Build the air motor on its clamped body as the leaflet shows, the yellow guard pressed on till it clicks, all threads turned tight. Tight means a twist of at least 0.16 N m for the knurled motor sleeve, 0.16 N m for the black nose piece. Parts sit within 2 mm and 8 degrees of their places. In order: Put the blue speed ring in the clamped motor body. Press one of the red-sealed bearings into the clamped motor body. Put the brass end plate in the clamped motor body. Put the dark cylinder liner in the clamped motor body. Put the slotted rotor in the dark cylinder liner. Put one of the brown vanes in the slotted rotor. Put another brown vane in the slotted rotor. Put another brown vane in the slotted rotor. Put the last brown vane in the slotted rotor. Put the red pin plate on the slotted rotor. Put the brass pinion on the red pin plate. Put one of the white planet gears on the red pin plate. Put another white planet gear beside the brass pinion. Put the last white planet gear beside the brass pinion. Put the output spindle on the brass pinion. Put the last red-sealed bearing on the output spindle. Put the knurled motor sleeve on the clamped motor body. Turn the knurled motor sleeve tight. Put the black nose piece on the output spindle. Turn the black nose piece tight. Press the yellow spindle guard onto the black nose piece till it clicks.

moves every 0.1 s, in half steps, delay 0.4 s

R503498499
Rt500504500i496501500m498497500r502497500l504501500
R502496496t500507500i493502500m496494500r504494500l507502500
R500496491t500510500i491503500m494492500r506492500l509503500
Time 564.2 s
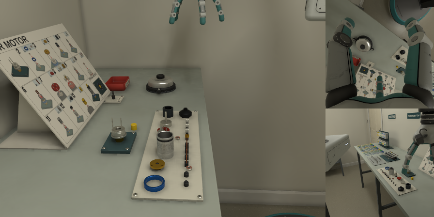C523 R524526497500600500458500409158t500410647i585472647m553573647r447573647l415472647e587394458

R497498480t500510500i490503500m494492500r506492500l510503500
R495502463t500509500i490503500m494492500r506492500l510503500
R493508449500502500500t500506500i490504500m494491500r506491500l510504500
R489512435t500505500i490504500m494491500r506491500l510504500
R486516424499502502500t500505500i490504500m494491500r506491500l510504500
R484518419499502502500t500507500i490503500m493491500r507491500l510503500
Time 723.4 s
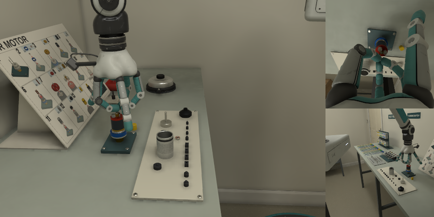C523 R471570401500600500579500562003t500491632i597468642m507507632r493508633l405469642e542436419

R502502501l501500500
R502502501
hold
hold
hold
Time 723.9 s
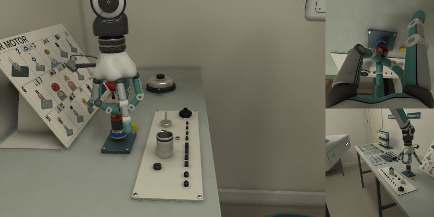C523 R470571401500600500579500562003t500491632i597468642m507507632r493508633l406470643e541436419

hold
R504500502
R504502502
R504502502
R502502501
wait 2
R504498500
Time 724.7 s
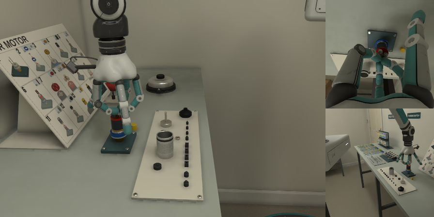C523 R471572401500600500579500562003t500491632i597468642m507507632r493508633l407470643e541437419

hold
hold
hold
hold
Ri504499497m498499499r502498499
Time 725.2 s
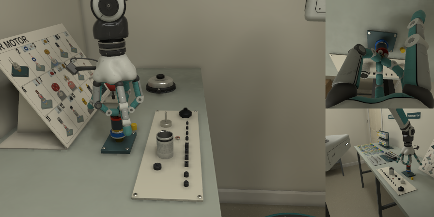C523 R471573401500600500579500562003t500491632i597468642m507507632r493508633l407470643e541437419

Rt500501500i501500499m499499500r501499500
Rt500499500i501500500m500501500r500501500
hold
Rt500498500m501501500r499501500
Rt500495500i508497494m502504500r498503500l491497495
Ri511496491l486495491
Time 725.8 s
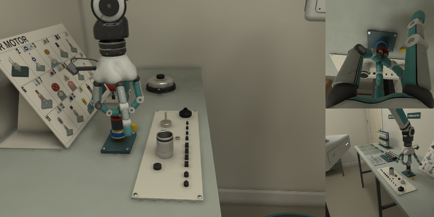C523 R471573401500600500579500562003t500491632i596469642m507507633r493508633l407470643e541437418

Ri512496491l485495490
Rt500498501i510497492r500502500l489496492
Rm500501500l493498494
R502494501t500499500i503499497
R502480501l498499498
